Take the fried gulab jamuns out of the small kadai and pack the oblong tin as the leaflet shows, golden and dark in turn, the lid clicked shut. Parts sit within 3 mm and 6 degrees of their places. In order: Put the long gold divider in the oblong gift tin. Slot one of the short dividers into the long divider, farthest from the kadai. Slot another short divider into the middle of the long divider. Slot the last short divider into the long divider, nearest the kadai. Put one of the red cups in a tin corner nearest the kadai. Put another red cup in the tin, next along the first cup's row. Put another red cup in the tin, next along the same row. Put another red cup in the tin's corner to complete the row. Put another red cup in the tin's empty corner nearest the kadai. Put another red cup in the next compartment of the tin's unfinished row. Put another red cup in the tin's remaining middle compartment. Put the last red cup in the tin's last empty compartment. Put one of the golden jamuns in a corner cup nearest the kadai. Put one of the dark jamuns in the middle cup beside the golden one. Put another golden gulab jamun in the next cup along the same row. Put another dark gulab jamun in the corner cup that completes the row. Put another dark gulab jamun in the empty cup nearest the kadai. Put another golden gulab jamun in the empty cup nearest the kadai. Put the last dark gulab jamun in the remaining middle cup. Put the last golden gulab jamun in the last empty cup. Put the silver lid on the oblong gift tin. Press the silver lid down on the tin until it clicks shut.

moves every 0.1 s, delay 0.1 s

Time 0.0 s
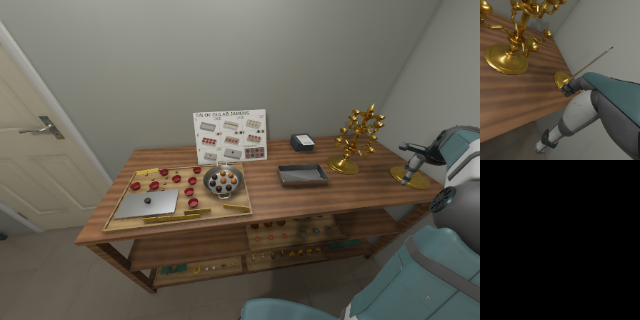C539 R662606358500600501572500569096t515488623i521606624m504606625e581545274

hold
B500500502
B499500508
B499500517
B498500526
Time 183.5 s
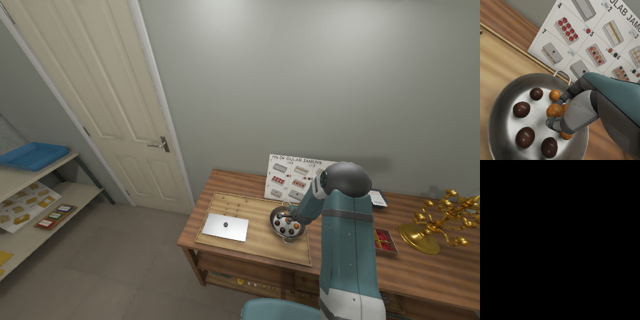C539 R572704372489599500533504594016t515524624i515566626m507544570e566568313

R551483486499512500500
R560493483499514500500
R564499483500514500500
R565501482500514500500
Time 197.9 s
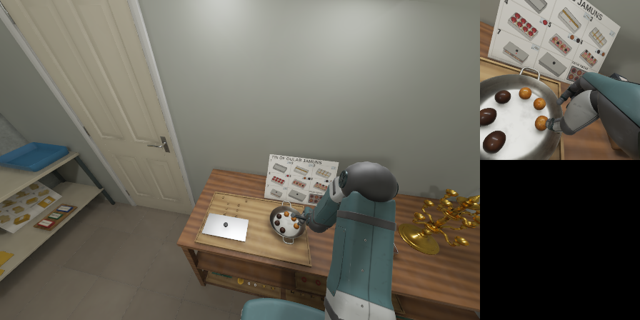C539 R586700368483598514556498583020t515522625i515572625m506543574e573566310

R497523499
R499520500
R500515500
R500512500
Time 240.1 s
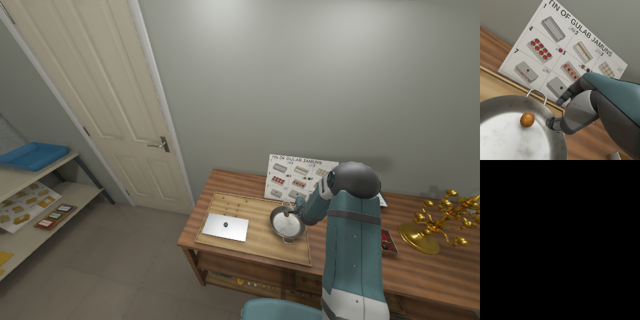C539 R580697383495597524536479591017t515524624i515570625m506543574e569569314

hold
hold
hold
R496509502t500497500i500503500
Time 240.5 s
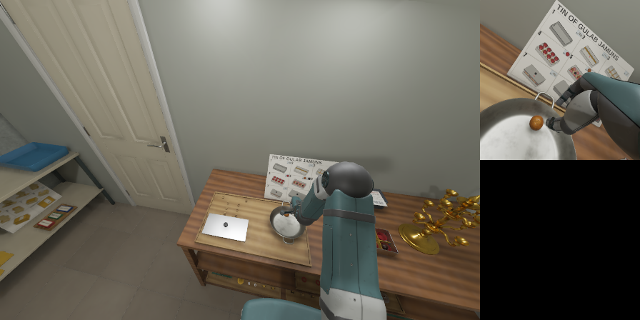C539 R576697384495597525533479592017t515524624i515570625m506543574e567570315

R494517503501499500500
R494523503i500502500
R496524502500499500500
R498523501
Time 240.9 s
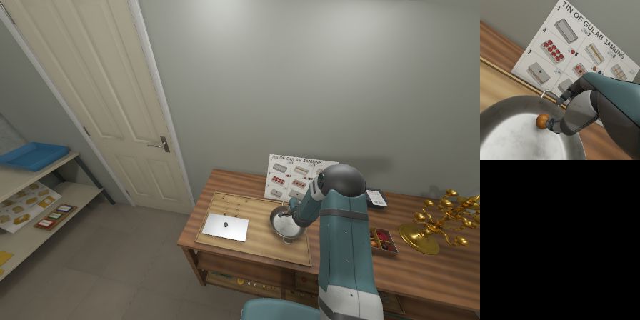C539 R574703385494597525532478592021t515522624i515572625m506544574e567575318

R500520500
R500515500
R500511500
R500506500
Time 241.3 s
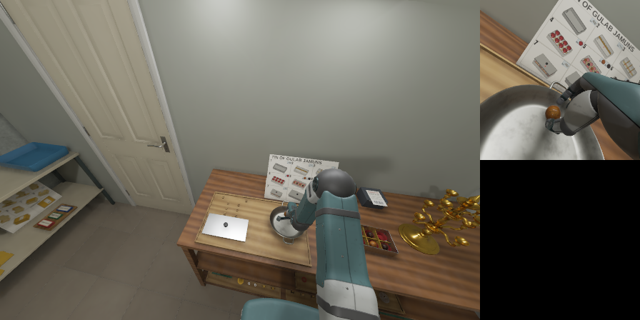C539 R574712385494597525532478592021t515522624i515572625m506544574e567583322

hold
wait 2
Rt500505500i500495500
hold
Rt500505500i500495500
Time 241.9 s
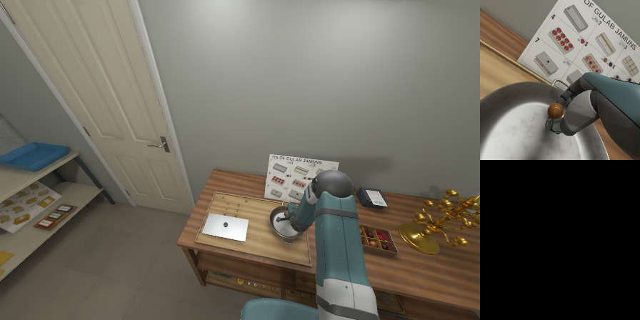C539 R574713385494597525532478592020t515522624i515571625m506544574e567584323

Rt500504500
Rt500502499i500496499m500500499
Rm500500497
R500495500t500503499i500495499
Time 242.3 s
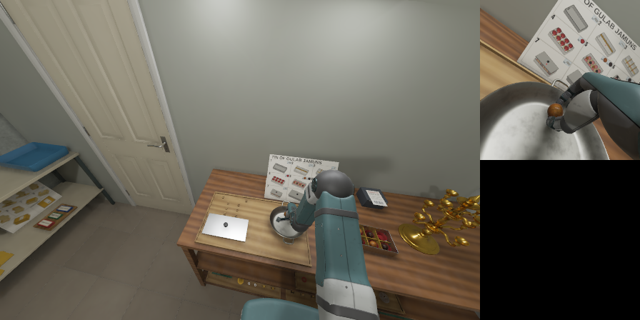C539 R574713385494597525532478592015t515526624i515568626m506544574e567584323

R500486500m500500497
R502474499t500504500m500500498
R505465498500501500500
R518465495500504500500
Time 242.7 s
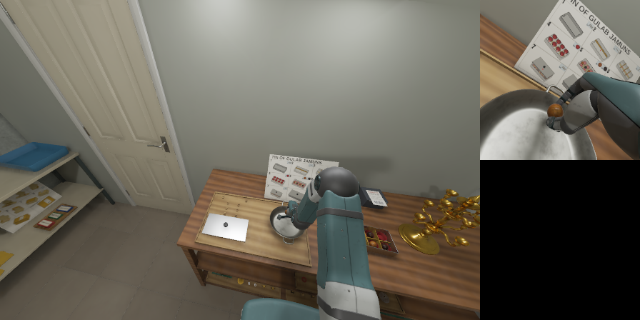C539 R575706385494597525532478592015t515525624i515567625m506544570e567579320

R537473490499508501500
R553483486498511501500
R561493485498513500500
R564498483499513500500
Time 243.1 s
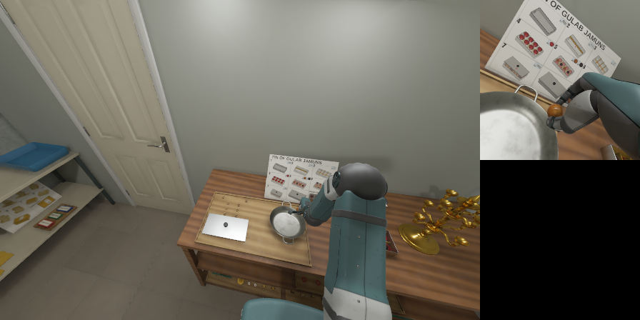C539 R591696381497597524544480588015t515525625i515567625m506544570e572569312

R566500483499514500500
R567500482499514500500
R566500482498513500500
R566500482499513500500
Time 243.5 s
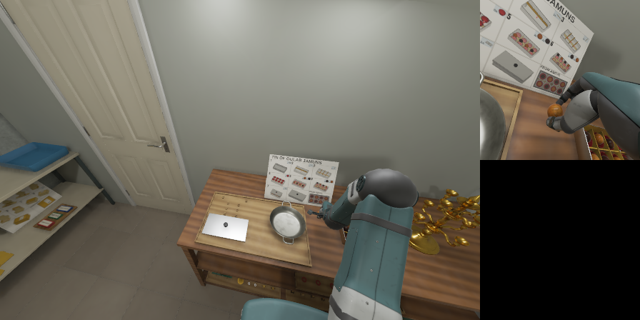C539 R618696374500597523560481578015t515525625i515567625m506544570e585569308

R566500482499512500500
R566500481499512500500
R567500481499512500500
R566500481499511501500
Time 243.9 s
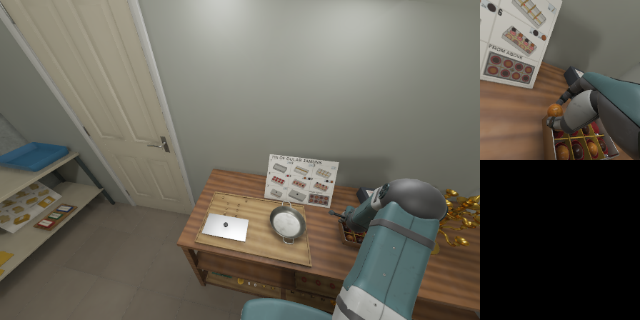C539 R645696367503598521573483566015t515525625i515567625m506544570e596572302

R566500481499511501500
R565500482499510500500
R565500482499509500500
R561502483499509500500
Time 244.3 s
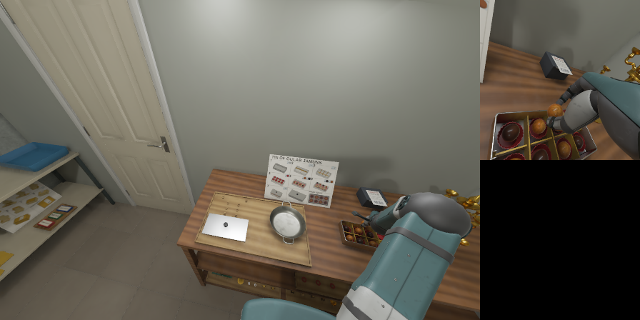C539 R672696360505598519583485554015t515525625i515567625m506544570e607577297

R553506484499507500500
R544509487499506500500
R534509490500505500500
R522507493
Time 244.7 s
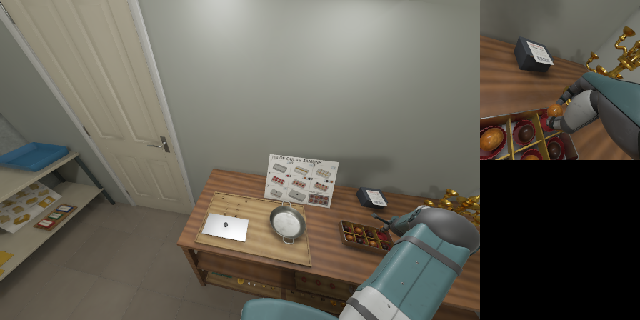C539 R693698355505598517588487546015t515526625i515567625m506544570e616587294

R510503496
R503501498
hold
hold
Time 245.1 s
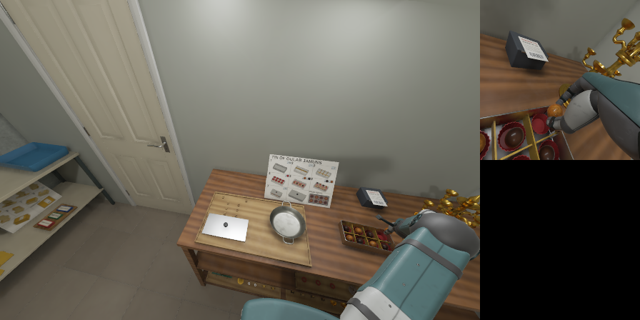C539 R697700353506598517589487544015t515525625i515567625m506544570e618590293

R500510500500500500500
R499520501
R499524501
R500522500
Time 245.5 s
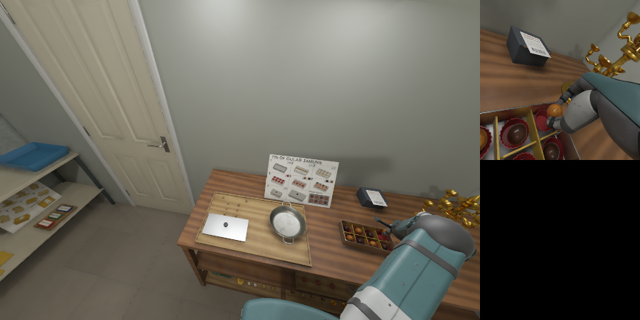C539 R697705354506598517589487545015t515525625i515567625m506544570e619594293

R500518499
R500513500
R500507500
hold
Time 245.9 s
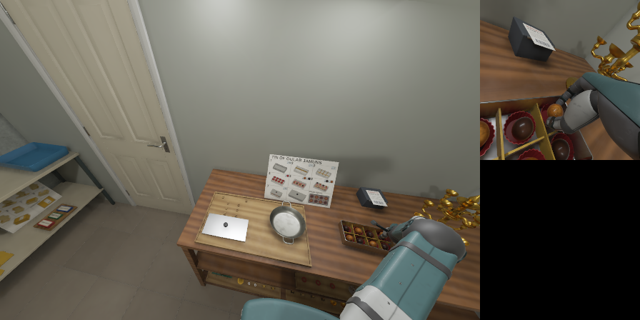C539 R697712354506598517589487545015t515525625i515567625m506544570e621600294

hold
hold
Rt500502500i501498500
Rt500501500i500499500
Rt500498500i500502500
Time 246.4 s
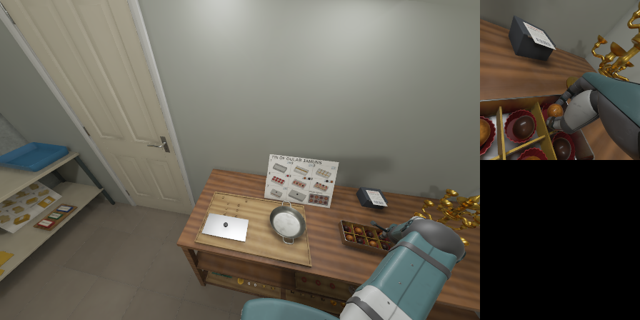C539 R697712353506598517589487544015t515525625i515567626m506544570e621600294

Rt500497500i500503500
Rt500498500i500502500
Rm500500501
R500495500m500500502
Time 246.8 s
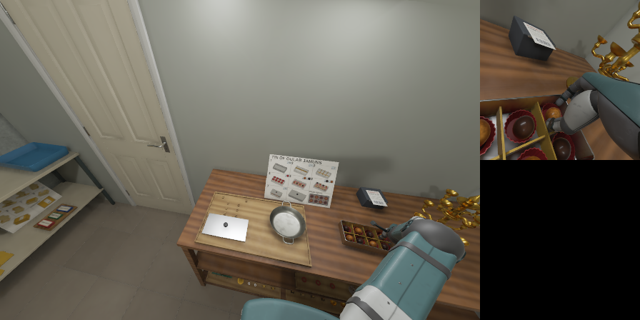C539 R697712353506598517589487544019t515523625i515570626m506544570e621600294

R500486500
R500476501498498500500t500501500m500500502
R499469502495494499500m500500502
R497472504489489499500m500500502
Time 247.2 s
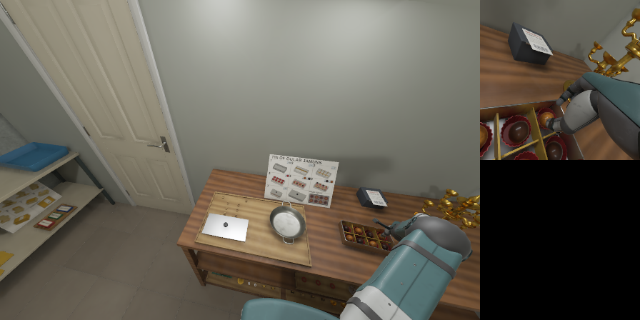C539 R697705354506599515588487547019t515523625i515570626m506543572e620596294

R495482505484483498500
R495490507481478498500
R495494507480475498500
R494496507480474498500
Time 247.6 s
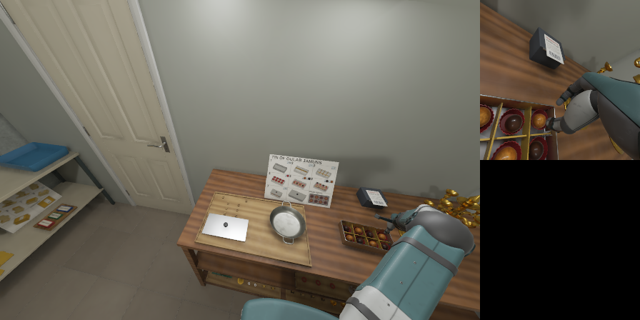C539 R695698355508599494572498570018t515524625i515570626m506543574e617591294

R494496507481474499500
R494496506482474499500
R493496506482473499500
R493496506483473500500
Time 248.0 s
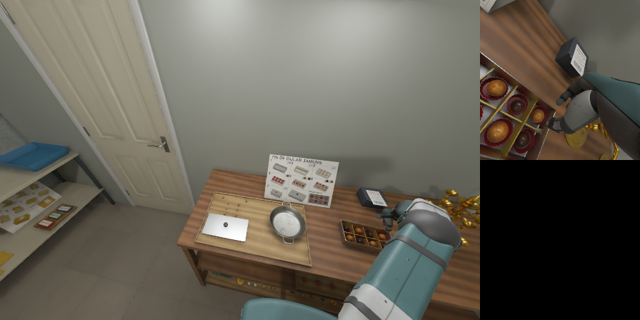C539 R693696357518594471541519589018t515524625i515570626m506543574e616594297

R494497505485474500500
R495497504488477500500
R495498503490481501500
R496498502493487501500
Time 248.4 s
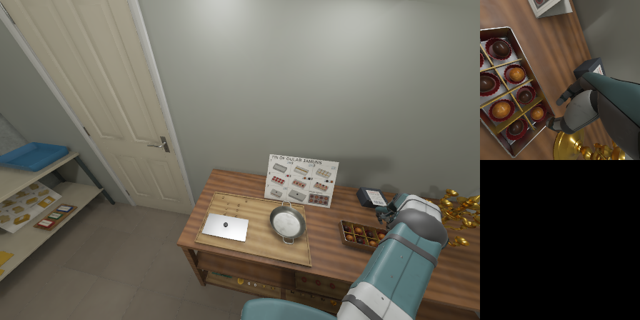C539 R691695358530587461507538592018t515524625i515570626m506543574e616598300

R499499501497494500500
hold
R500500500500500500500
hold
R502502497500504501500t500489500i500511500
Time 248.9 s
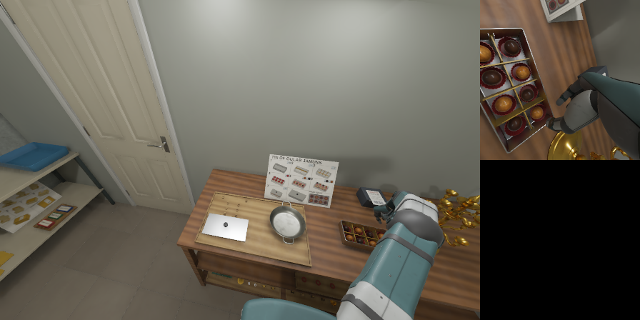C539 R690694359534585460499542591018t515524625i515570626m506543574e615600301

R505505492501510503500t500479500i500521500
R508508486502517505500
R511508482503523507500
R512509479503526507500
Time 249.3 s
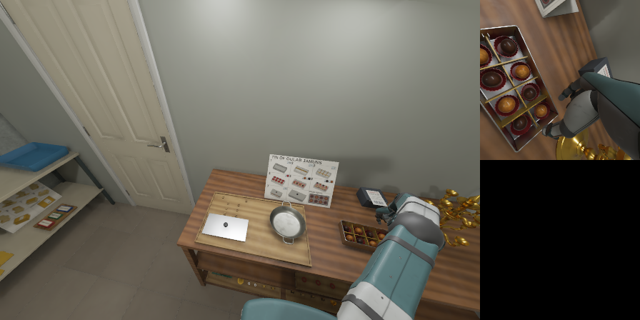C539 R692696355524587458510541591043t515507625i515588626m506543574e617602300

R512511479503526507500
R510513482503523506500
R508514486502518504500
R506511491501512503500
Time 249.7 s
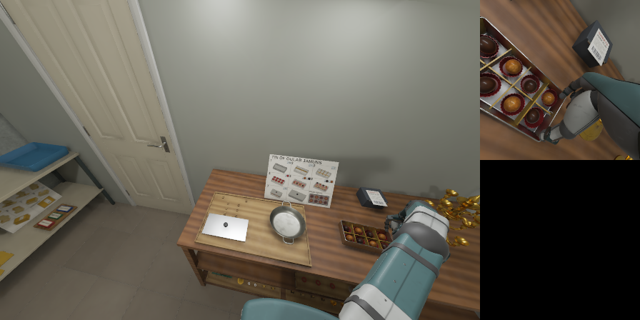C539 R695701347499590457538540583050t515503625i515591626m506543574e621609296

R503506495
hold
hold
hold
R499503500
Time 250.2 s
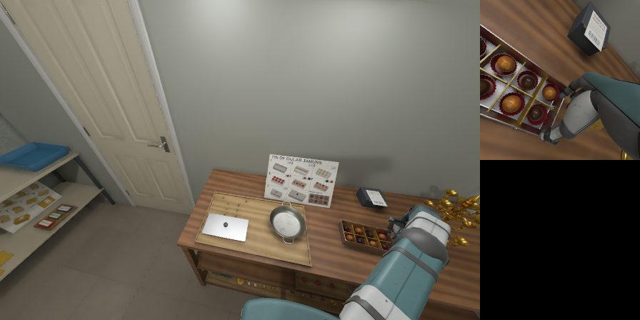C539 R697704345492591458545540579050t515503625i515591626m506543574e623613295

R498507500
R498508500
R499507500
R499504500
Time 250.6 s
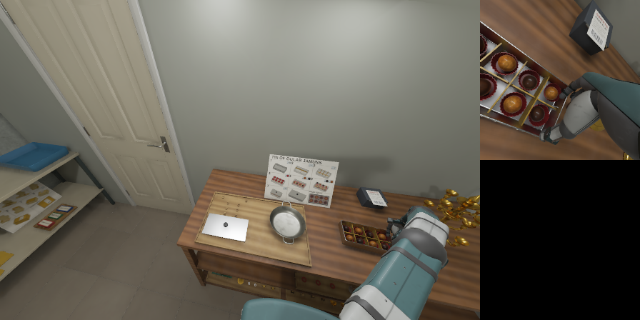C539 R696706345492591458545540579050t515503625i515591626m506543574e623614295

R499502500
hold
R499501500
hold
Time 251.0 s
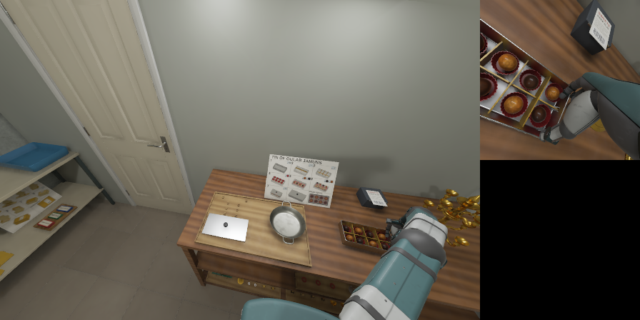C539 R696708345492591458545540579050t515503625i515591626m506543574e623614295

hold
hold
hold
R499499500
hold
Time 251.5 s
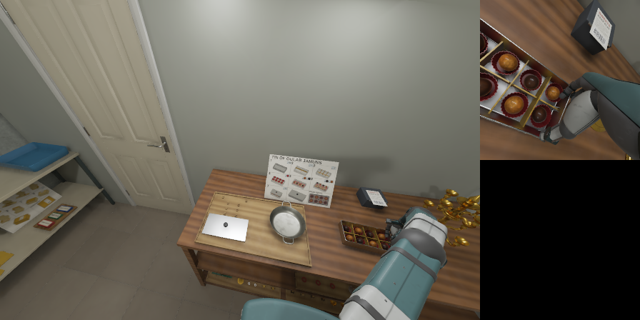C539 R696708345492591458545540580050t515503625i515591626m506543574e623614295

hold
hold
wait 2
R500499500
R500496500
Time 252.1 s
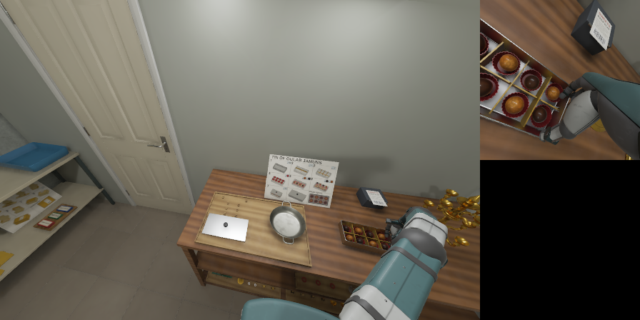C539 R696708345492591458545540580050t515503625i515591626m506543574e623613295

R501490500
R500483499500499500500
R493478494498497502500
R487477489496494504500
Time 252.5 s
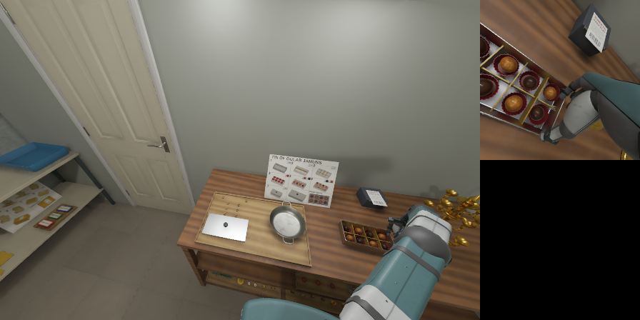C539 R695703344493590458544541580050t515503625i515591626m506543574e622610295

R480487483493492506500
R477501481492490508500
R481511483493491507500
R487514489496494505500
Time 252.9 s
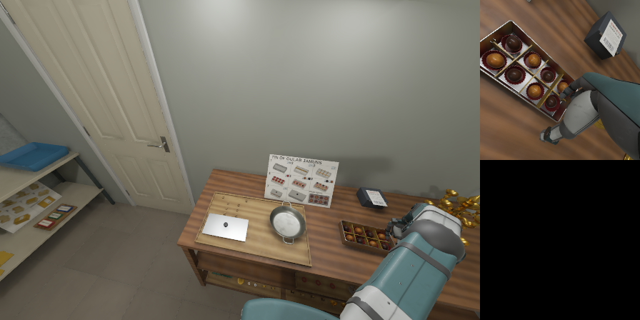C539 R687699337491585449530551580050t515503625i515591626m506543574e621601294

R493510494
hold
hold
hold
R500504500
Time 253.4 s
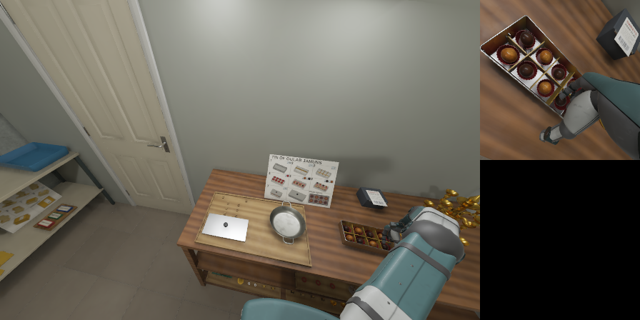C539 R685702335490584446526554580050t515503625i515591626m506543574e621601294

R500507499500500501500
R500508499
R501507500500500500500
R501504500
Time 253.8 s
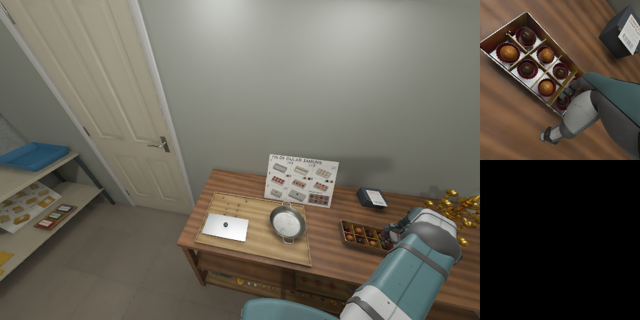C539 R685705334490584446526555580050t515503625i515591626m506543574e622603294

R502502499
R503501498500501500500
R502500498
R501500498
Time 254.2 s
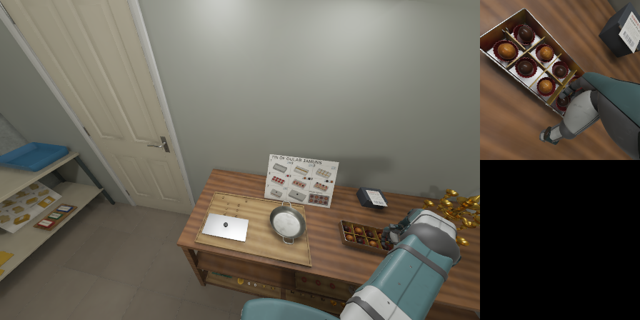C539 R686706334489584446526554580050t515503625i515591626m506543574e622605294

hold
hold
hold
hold
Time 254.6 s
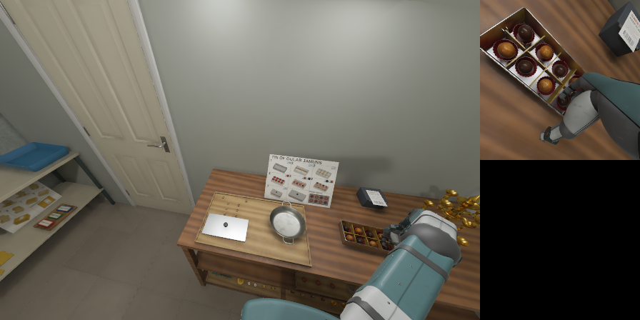C539 R686706334489584446526554580050t515503625i515591626m506543574e622605294

hold
R500498501
R499496501
R499488501
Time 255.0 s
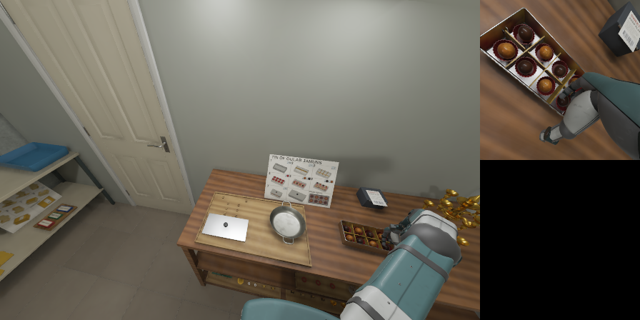C539 R686705334489584446527554580050t515503625i515591626m506543574e622605294

R499481501500502500500
R497481505501510501500
R494487508501518501500
R492493512502525502500
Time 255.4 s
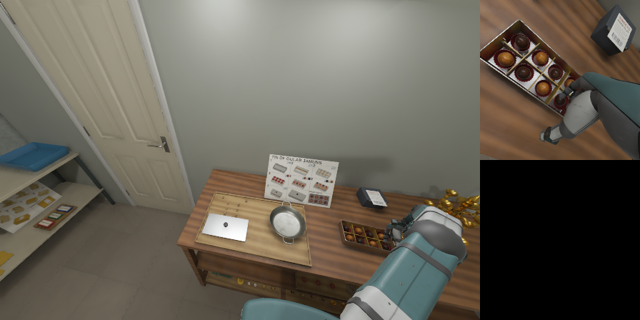C539 R685699335484584448534554577050t515503625i515591626m506543574e621600294

R490496513502530502500
R489498514502532502500
R489500514502532501500
R489503513503532501500
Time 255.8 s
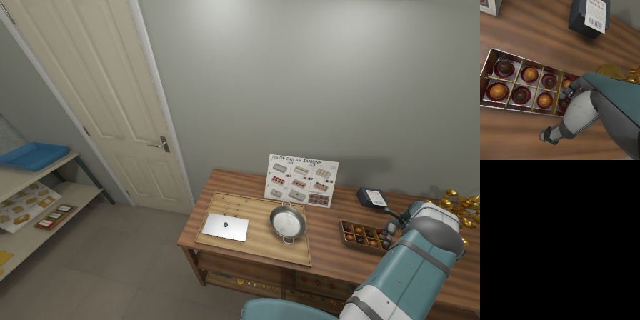C539 R680697341462585463562553558050t515503625i515591626m506543574e620598295

R488505512502532502500
R489508512502529502500
R491511510502524501500
R493510507502519501500
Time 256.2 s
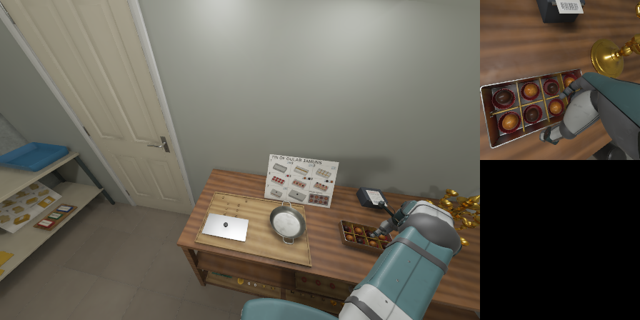C539 R674700348448584486580554528050t515503625i515591626m506543574e618597297

R494508505501515501500
R496504503
R499502502500502500500
hold
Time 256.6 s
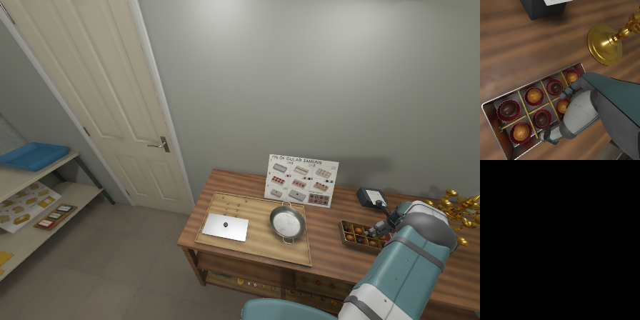C539 R672703350446584496583554514050t515503625i515591626m506543574e618597298

R500500500
hold
R500503500
R500506500
R500508500
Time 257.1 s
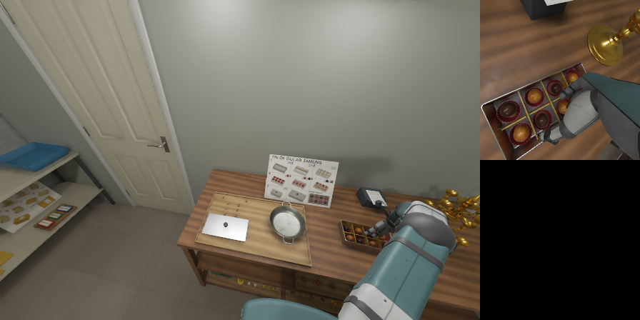C539 R672704350446584496583554514050t515503625i515591626m506543574e618598298

R500507501
R500504501
R501502502
R501502503
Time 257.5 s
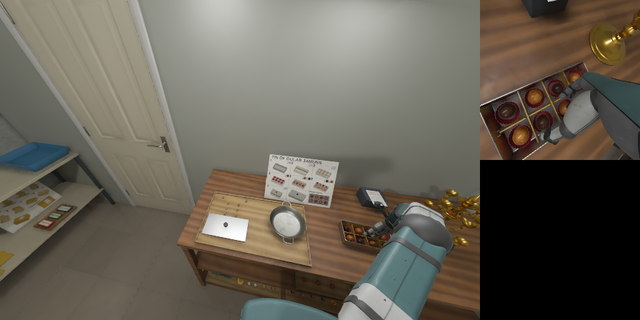C539 R673706350446584496583554514049t515503625i515590626m506543574e618600298

hold
R500501502i500502499
hold
hold
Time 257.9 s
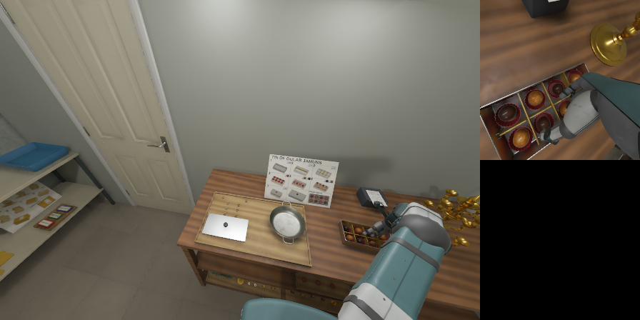C539 R673706351446584496583554514050t515503625i515591625m506543574e618601298

hold
R500500501
hold
R500500501
hold
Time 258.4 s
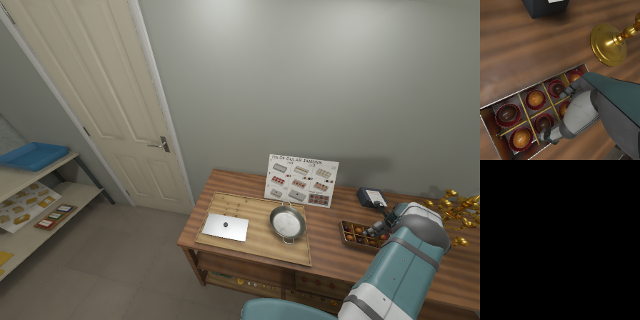C539 R673706351446584496583554514050t515503625i515591625m506543574e618601299

hold
hold
hold
hold
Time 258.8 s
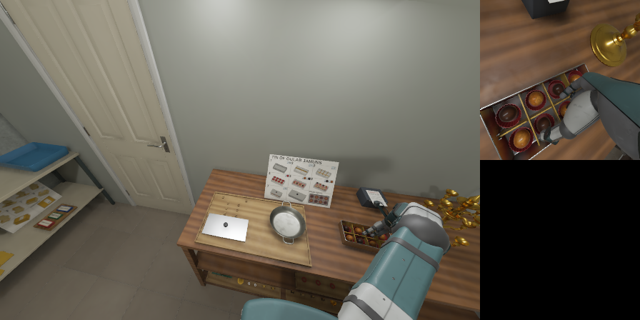C539 R673706352446584496583554514050t515503625i515591625m506543574e618602299

hold
R500500501
hold
R500500501
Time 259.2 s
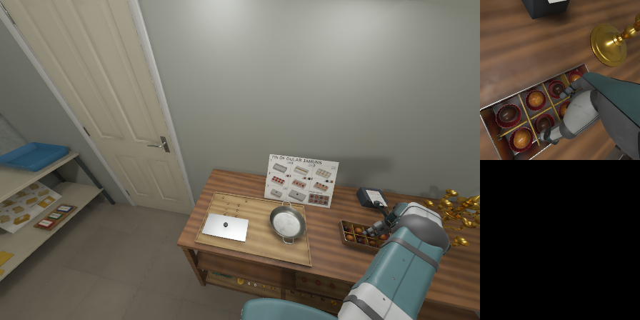C539 R673706352446584496583554514050t515503625i515591625m506543574e618602299

hold
hold
hold
R500498499
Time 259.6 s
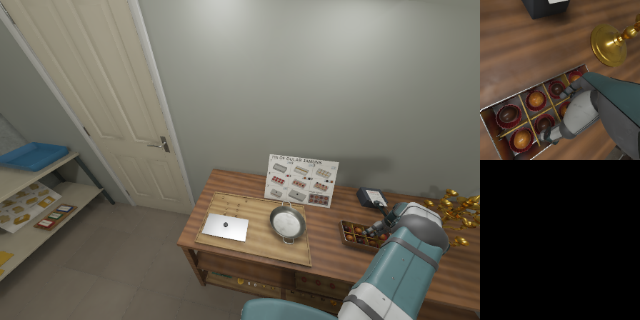C539 R673706352446584496583554514050t515503625i515591625m506543574e618602299

R500495499
R500488499500499500500
R500481498500497500500
R500480495499489500500
